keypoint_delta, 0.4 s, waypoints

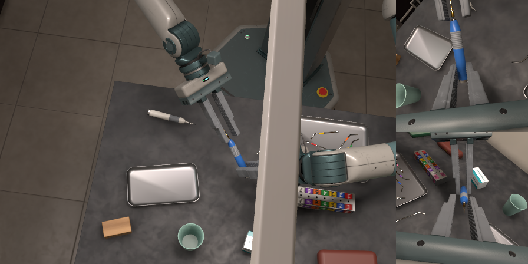R 130 1154 519, 48 56 -67, -77 -10 -63, 24. L 175 1210 449, -57 78 27, 68 26 69, 17. Camera 1326, 4 91 41, 100 -5 0

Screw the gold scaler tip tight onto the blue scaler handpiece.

R494497501494508504500499500 L500500500489495489511503512
